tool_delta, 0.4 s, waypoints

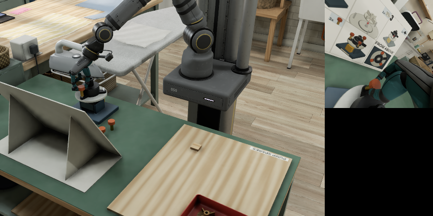R -293 676 1212, 1 100 0, -88 1 -47, 11, tips 13 23 104, 13 55 106, 6 37 52. Base. Camera 811, 0 53 85, 100 -1 0

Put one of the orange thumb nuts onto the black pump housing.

R500500500499499587489t501512497i502485495m500500500 B500500500
